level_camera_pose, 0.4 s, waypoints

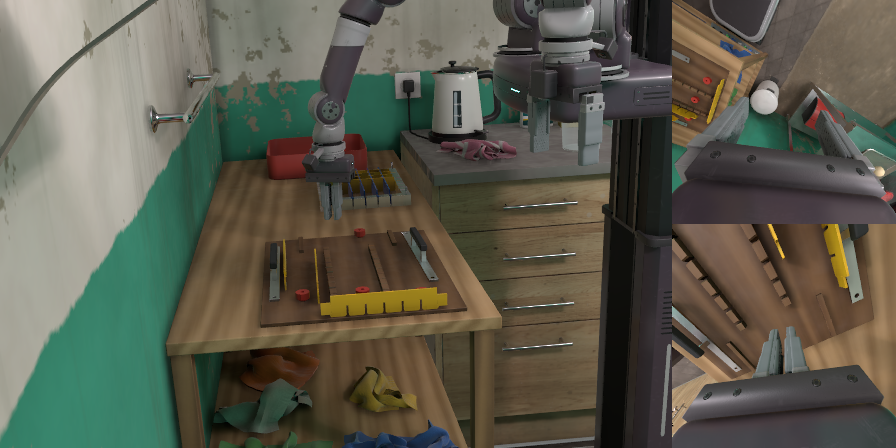R -35 481 1603, 0 100 0, -97 0 25, 10. L 306 254 1093, 1 100 0, 41 0 -91, 94. Base. Camera 571, -2 30 95, 100 6 0
R491620651500600500403500525010 L577563523501600500541500409094 B500500500

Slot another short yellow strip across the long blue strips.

R482623623500600500400500495010
